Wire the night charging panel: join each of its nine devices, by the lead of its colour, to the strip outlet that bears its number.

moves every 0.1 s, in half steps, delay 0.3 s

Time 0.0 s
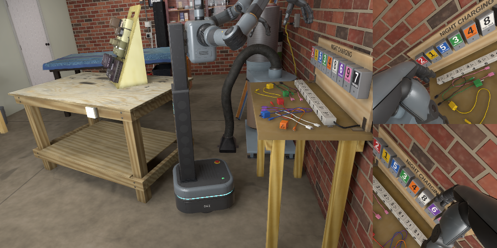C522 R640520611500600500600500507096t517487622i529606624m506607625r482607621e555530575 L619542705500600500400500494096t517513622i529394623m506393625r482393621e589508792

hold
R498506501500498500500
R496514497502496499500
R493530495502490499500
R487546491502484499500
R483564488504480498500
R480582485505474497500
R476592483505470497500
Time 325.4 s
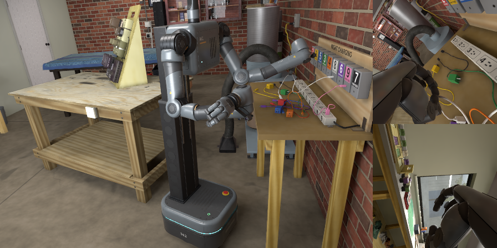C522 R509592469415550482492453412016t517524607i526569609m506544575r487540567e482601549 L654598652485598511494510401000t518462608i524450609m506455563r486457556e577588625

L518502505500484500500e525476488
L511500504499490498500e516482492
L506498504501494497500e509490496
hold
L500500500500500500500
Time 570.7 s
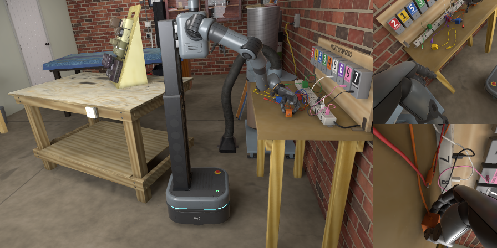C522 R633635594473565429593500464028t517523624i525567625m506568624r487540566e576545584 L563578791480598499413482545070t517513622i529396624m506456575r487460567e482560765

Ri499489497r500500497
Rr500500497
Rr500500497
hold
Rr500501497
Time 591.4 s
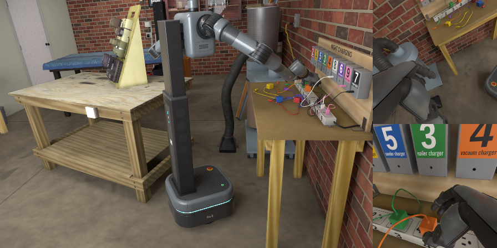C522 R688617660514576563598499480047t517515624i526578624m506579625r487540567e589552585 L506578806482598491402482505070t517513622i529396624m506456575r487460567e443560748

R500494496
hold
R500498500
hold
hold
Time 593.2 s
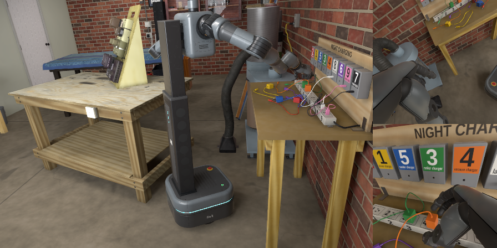C522 R673603660514576563598499480047t517515624i526578624m506579625r487540567e583542571 L506578806482598491402482505070t517513622i529396624m506456575r487460567e443560749

hold
hold
hold
Rt500499500i500501501m500499499
Rt500493501i501508502m500489495
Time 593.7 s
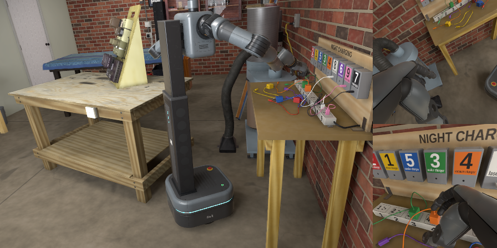C522 R669600661514576563598499480047t517515624i526578624m506579625r487540567e582541569 L506578806482598491402482505070t517513622i529396624m506456575r487460567e443560749

Rt500484501i502518502m500474480
Rt500476499i502523499m500468462
Rt500479497i502518497m500479462
Rm500490474
Rm500498486
Rm500499493
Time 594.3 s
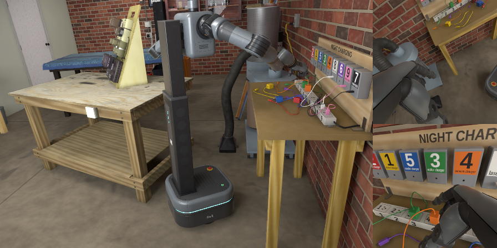C522 R669600661514576563598499480061t517496624i528599626m506548596r487540567e582541569 L506578806482598491402482505070t517513622i529396624m506456575r487460567e443560748

hold
Rt500506502i500498501
R496500495496500502500t500513502i499493501
R491500491492500502500t500517499i499489501e507476497
R482498482482500504500t500513496i499488500e507462492
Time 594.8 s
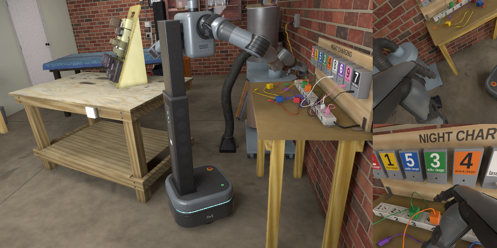C522 R669600661514576563598499480069t517488622i529605624m506544575r487540567e582541569 L506578806482598491402482505070t517513622i529396624m506456575r487460567e443560748

R475500472472498507500t500510491i499489495e506456490
R467506465464498508500t500511486i499488490e507454492
R467512460460498508500t500511488i499488485
R474518464462498509500t500510492i499489488
R483526470469498509500t500510497i499490493
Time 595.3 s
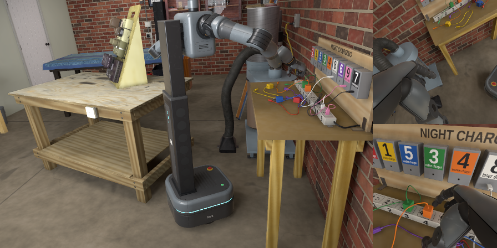C522 R663601655509588547598500481038t517510615i527585621m506544575r487540567e583532567 L506578806482598491402482505070t517513622i529396624m506456575r487460567e443560748

R494530478476498505500t500506499i499490498
R503530488484498503500i499495500
R506524495i499495500
R505516497496500502500i500497500
R504508498t500501500
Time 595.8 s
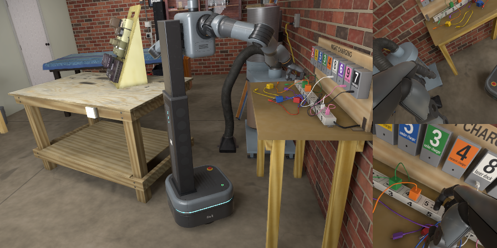C522 R659608647504597524598501482018t517523608i526570609m506544575r487540567e585529568 L506578806482598491402482505070t517513622i529396624m506456575r487460567e443560748

Rt500503500
R500500500t501503499i500496499m500500499
Rt500501500i500499500
Rt500501500i500498500
R501502506501504497500i500501501
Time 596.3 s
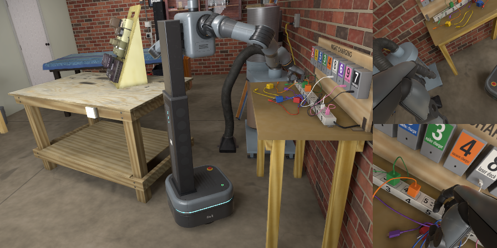C522 R660611646502598521598501482013t517525607i526566609m506544575r487540567e586531570 L506578806482598491402482505070t517513622i529396624m506456575r487460567e443560748

R504506513503510496500t500501500
R507514523503518496500m500500501
R508522536504526494500i500501500
R511526546505532491500
R512526548505534491500e523554556
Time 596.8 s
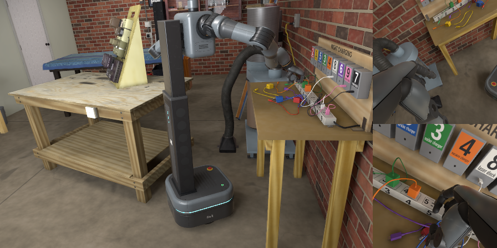C522 R661612648505597522597500477011t518527607i526565609m506544574r487540567e587533571 L506578806482598491402482505070t517513622i529396624m506456575r487460567e443560748

R512526548505534491500e522550560
R512526548504534489500e519550566
R512530543505530491500
R512532539503524492500
R509538529502516495500
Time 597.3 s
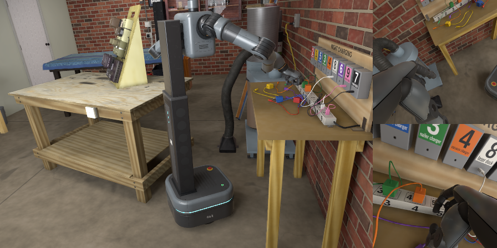C522 R665619660519596523586495449011t518527607i526566609m506544575r487540567e592547584 L506578806482598491402482505070t517513622i529396624m506456575r487460567e443560748

R510542520
R510544511500502500500
R509542509
R506538508e500512522
R503532505e502508517
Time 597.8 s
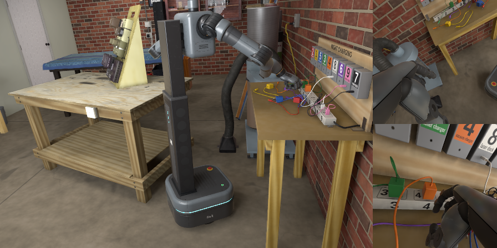C522 R668629668527594521576492436011t518527607i526566609m506544575r487540567e593557599 L506578806482598491402482505070t517513622i529396624m506456575r487460567e443560748

R501524502
R500520500
R499516498
R500510500
R500506500
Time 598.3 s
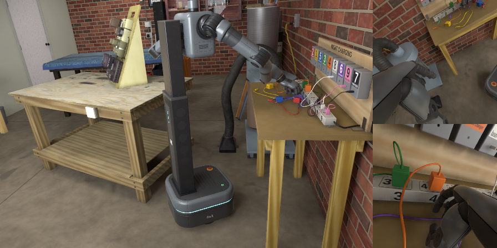C522 R669638670527594521576493436011t518527607i526566609m506544575r487540567e593561604 L506578806482598491402482505070t517513622i529396624m506456575r487460567e443560748

hold
hold
hold
Rt500504500i500495500
Rt500505500
Ri500495500
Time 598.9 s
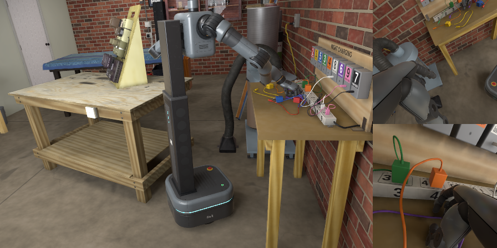C522 R669640670527594521576493436011t518527607i526566609m506544575r487540567e593562605 L506578806482598491402482505070t517513622i529396624m506456575r487460567e443560749

Ri500495500
Ri500495500
Rt500501500i500495500
Rt500502500i500495500
Rt500504500i500495500
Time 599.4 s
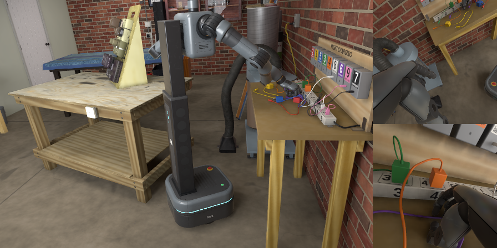C522 R669640670527594521576493436003t518532607i525559609m506544575r487540567e593562605 L506578806482598491402482505070t517513622i529396624m506456575r487460567e443560749

Ri500495499
Rt500504500i500495499
Rt500504500i500495499
Rt500504500
Rt500504500i500497499
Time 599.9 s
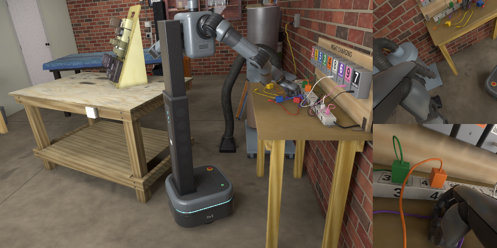C522 R669640670527594521576493436000t518535607i524551609m506544575r487540567e593562605 L506578806482598491402482505070t517513622i529396624m506456575r487460567e443560749

Rt500505500
R500502500t500505500
Rt500506499
Rt500506499
Rt501507498
Rt501502498i500498498
Rt501505497i499495497m500500498r500500499
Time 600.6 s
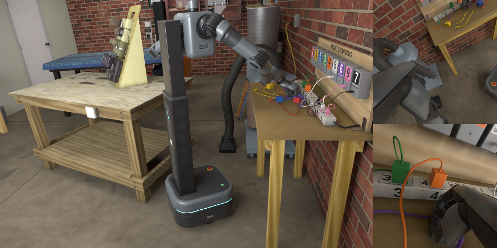C522 R669640670527594521576493436000t517540609i524550610m506544575r487540567e593562606 L506578806482598491402482505070t517513622i529396624m506456575r487460567e443560749

Rt502508495i500492494m500500497r500500497
R500502500t502511494i499489493
Ri499490493m500500497r500500497
Rm500500497r500500497
Rm500500497r500500497
Rm500500497r500500497
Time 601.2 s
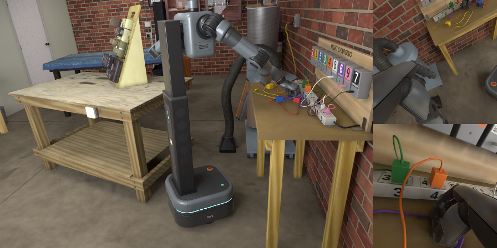C522 R669640670527594521576493436000t516541608i524550609m506544573r487540564e593562606 L506578806482598491402482505070t517513622i529396624m506456575r487460567e443560749

R500498500m500500497r500500497
R500494500m500500497
R500488500m500500497r500501498
R500484500m500500497r500501498
R496478500m500500497
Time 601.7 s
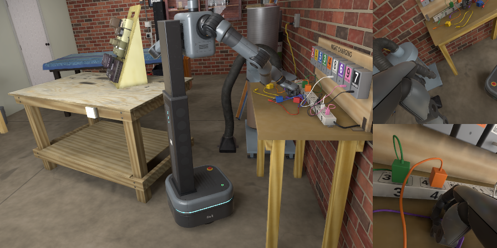C522 R669640670527594521576493436000t516542607i524549609m506544568r487540559e593562606 L506578806482598491402482505070t517513622i529396624m506456575r487460567e443560749

R491474500m500501498r500501499
R488472499r500501499
R485470501r500501499e503486483
R487476500r500501499
R493484499t502504498i500498498
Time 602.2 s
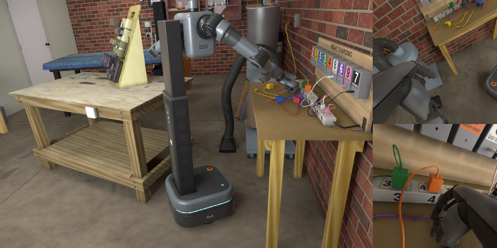C522 R668634670527594521576493436000t516542607i524549609m506545564r487542557e593560603 L506578806482598491402482505070t517513622i529396624m506456575r487460567e443560749

R496494500t501501499i500500499m500500502r500500501
R498498501t501500500i500501500m500499505r500499504
Rt501501499i500499499m500499505r500498505
Rt501502499
hold
